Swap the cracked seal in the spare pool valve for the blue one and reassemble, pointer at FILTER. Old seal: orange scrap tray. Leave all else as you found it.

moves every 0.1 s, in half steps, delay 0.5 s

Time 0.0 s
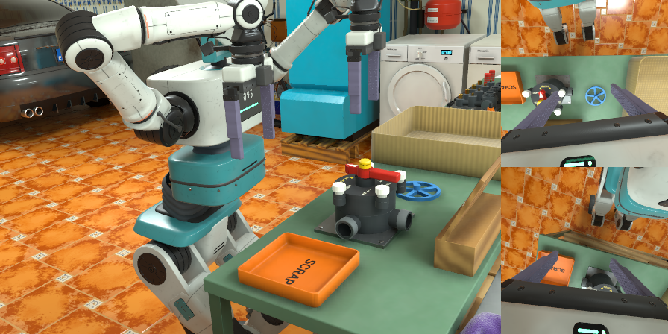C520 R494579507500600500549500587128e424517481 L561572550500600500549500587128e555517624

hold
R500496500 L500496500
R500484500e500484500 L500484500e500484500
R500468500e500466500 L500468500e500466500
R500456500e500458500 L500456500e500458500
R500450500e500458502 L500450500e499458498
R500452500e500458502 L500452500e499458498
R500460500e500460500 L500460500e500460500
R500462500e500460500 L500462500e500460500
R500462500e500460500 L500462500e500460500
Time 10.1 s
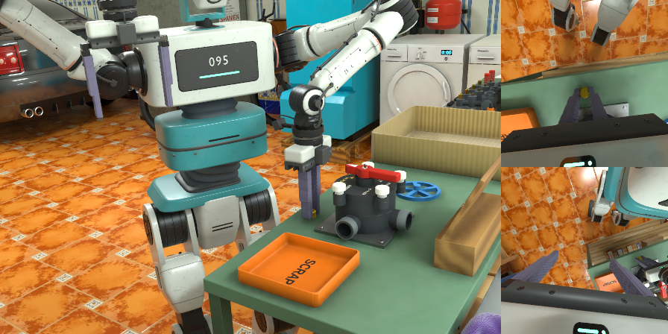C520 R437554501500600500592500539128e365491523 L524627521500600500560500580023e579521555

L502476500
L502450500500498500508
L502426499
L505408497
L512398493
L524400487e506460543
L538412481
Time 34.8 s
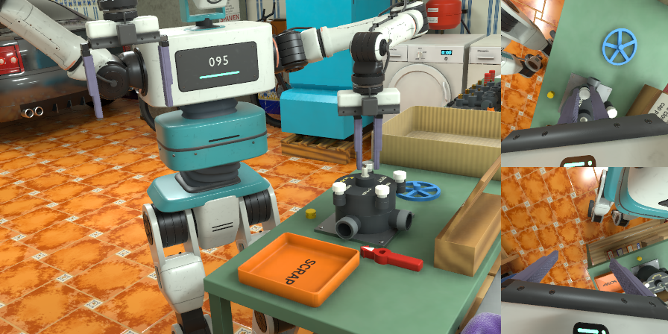C520 R437554501500600500592500539128e365491523 L557602525500600501600500498025e597528588

L500496498500392500500
L502494499500392500500
L502494499500394500500e498488501
L502494499500400500500
L502494499500438500500
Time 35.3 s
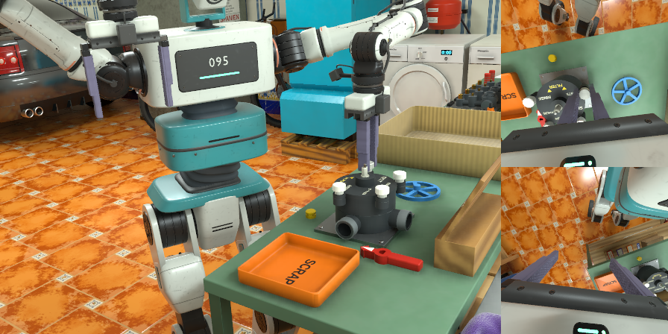C520 R437554501500600500592500539128e365492523 L557602525500600500545500589025e596526588

hold
hold
L502494499500500500500
hold
L502494499500500500510
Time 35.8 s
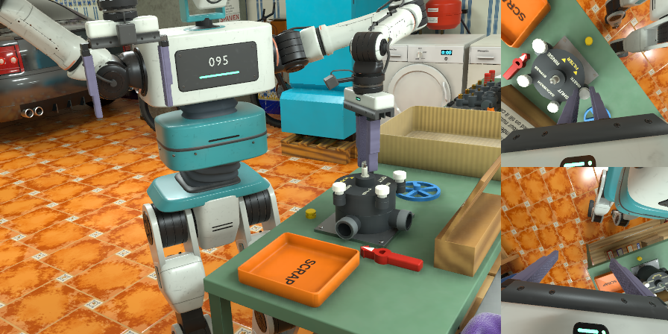C520 R436554501500600500592500539128e365491523 L557602525500600500453500588025e596525588

L502494499500498500500
L502494499500496500500
L502494499500500500500
L502494499500512500500
L502494499500550498500
L502496499500588498500
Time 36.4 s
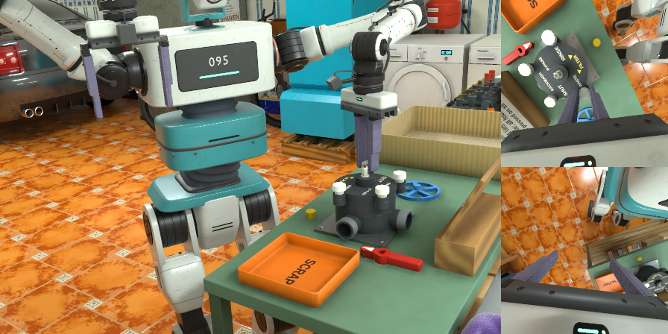C520 R437554501500600500592500539128e365491523 L557602524499600500449500586025e596525588

L500500502500606500500e500504500
L500502502500608500500
L500500502500606500500
L500500500502606500500e501508496
L500502500500606500500
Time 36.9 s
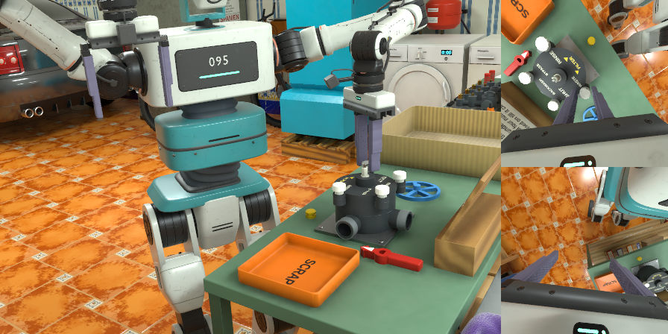C520 R437554501500600500592500539128e365491523 L557601524500600500471500596035e596525588

L500502500500606500500e500502500
L500500502500606498500
L500500500500608498500
L500502500500608500500
L500500500500606500500e500500500
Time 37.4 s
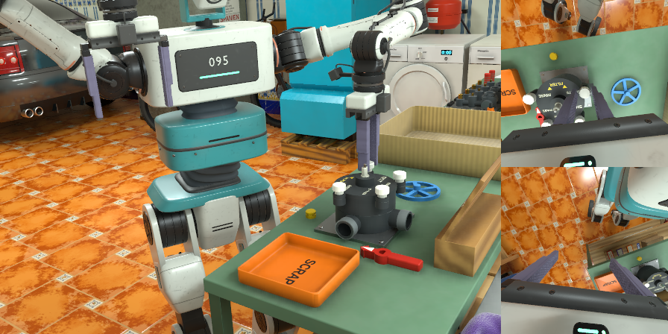C520 R437554501500600500592500539128e365491523 L557601524500600500567500574035e597527588

L500500500500606500500
L500500500500606500500
L502502500500606500500
L500500500500608500500e500504498
L500500500500606500500
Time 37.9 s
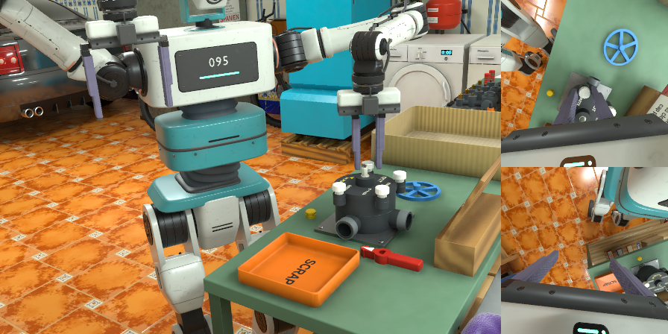C520 R437554501500600500592500539128e365492523 L557602524500600500596500472035e597529588

L500500498498606500500e500502500
L500502500498606500500
L500500500500606500500
L500500500500608500500e500500500
L500500500500608500500
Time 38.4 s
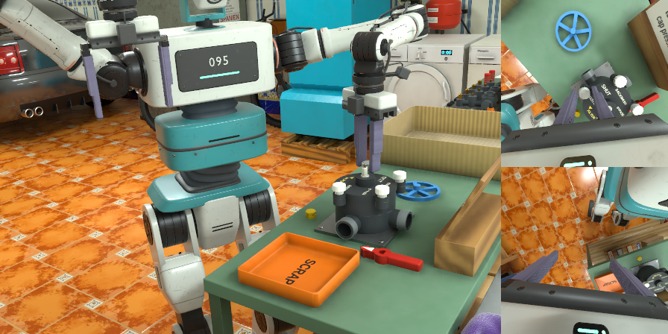C520 R437554501500600500592500539128e365491523 L557602525499600500535501406035e597530588

L500500500498606500500
L500502500500598500465
L500500500500564500500
L500500500500526500500
L500500500500504500500
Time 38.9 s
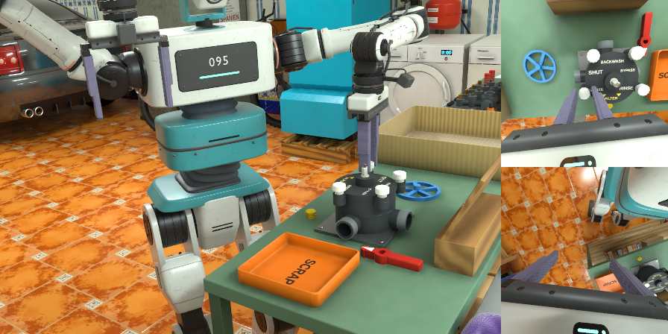C520 R436554501500600500592500539128e365491523 L557602524500600500431500428035e597531588

L500500500500488500500
L500500500500450500500e500492502
L500500500500412500500
L500500500500396500500
L500500500500394500500e498492500
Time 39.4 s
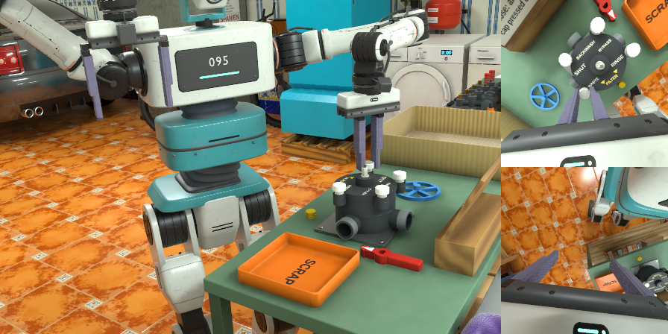C520 R437554501500600500592500539128e365491523 L557602524500600500405500470025e598533588

L498500500500394500500
L498500500500394500500
L498500500500392500500e499496498
L498500500500392500500
L499500498500394500500e499494498
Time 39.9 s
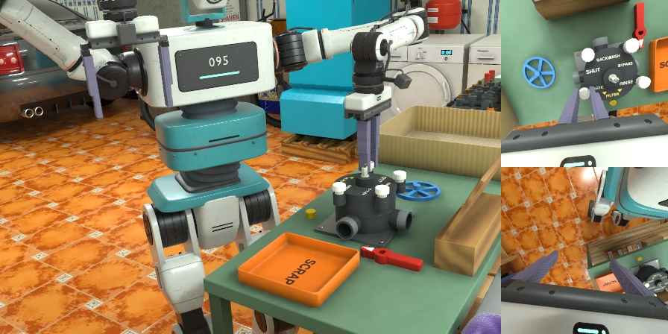C520 R437554501500600500592500539128e365491523 L557602524500600500444500417025e598532588

L499500498500394500500
L499500498500394500500e498490500
L499500498500394500500
L499500498500392500500
L499500498500392502500e498492500
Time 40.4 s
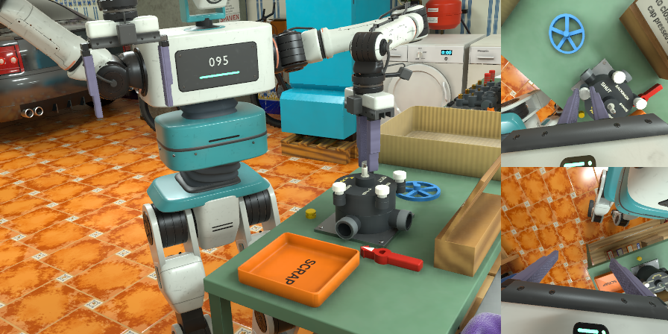C520 R437554501500600500592500539128e365491523 L557602525500600500551500414025e597530588

L499500496500394500500
L501498496500394500500
L501498496498392501500
L501496496498392500500e498490501
L501496496500394500500
